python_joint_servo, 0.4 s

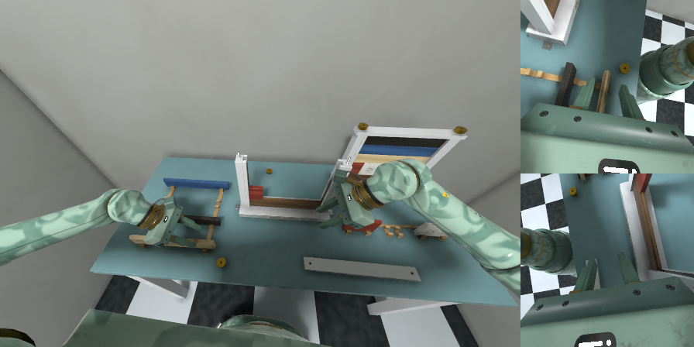R joints 43 47 -46 118 -129 95 -68, 400 -138 178, -2 53 -85, 100 5 1, 39. L joints 18 71 -43 116 -100 59 -81, 336 239 98, 3 -64 -77, -100 -5 0, 44. Torso joints 349. Base. Camera 141 9 624, 67 8 -74, 12 -99 0
right.servo_j([0.753, 0.827, -0.801, 2.051, -2.244, 1.652, -1.187])
right.gripper.move(0.039)
left.servo_j([0.320, 1.233, -0.747, 2.031, -1.743, 1.029, -1.416])
left.gripper.move(0.044)
torso.move(0.349)
base.move(0.000, 0.000, 0.000)

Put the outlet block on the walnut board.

right.servo_j([0.736, 1.026, -0.744, 1.912, -2.085, 1.656, -1.462])
right.gripper.move(0.040)
left.servo_j([0.321, 1.233, -0.747, 2.032, -1.745, 1.030, -1.415])
